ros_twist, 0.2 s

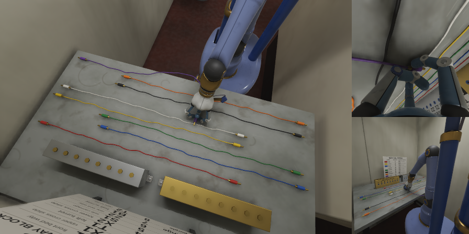R 436 -69 -1, 38 -2 -93, 92 -7 38, 19, tips 0 27 99, 11 4 130, -13 4 131. Base. Camera 706 -96 676, -34 -9 -94, -30 95 2

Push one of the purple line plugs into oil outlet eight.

twist: {linear: {x: 0.004, y: 0.000, z: 0.074}, angular: {x: -0.03, y: 0.00, z: 0.00}}
gripper: {position: 0.004}
thumb: {thumb_x: 0.000, thumb_y: 0.000, thumb_z: 0.000}
index: {index_x: 0.000, index_y: 0.005, index_z: -0.001}
middle: {middle_x: 0.000, middle_y: 0.000, middle_z: 0.000}
cmd_vel: {linear: {x: 0.000, y: 0.000}, angular: {z: 0.00}}
